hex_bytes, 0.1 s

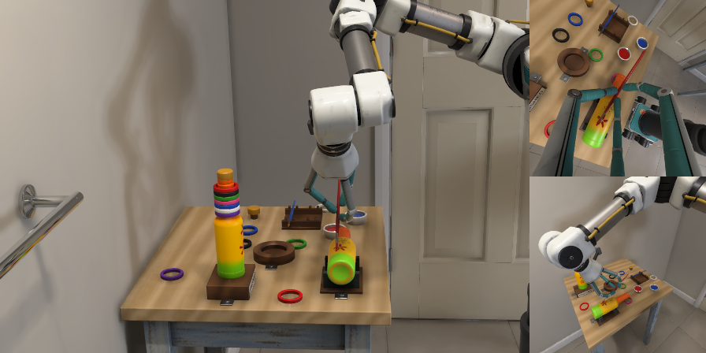R 121 508 1376, 7 81 58, 99 0 -13, 15, tips 0 -6 199, 16 8 199, -16 8 199. Camera 636, -1 30 95, 100 5 0

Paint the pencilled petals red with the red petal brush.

7F980C80D800800800FFF800800800800800800800800800
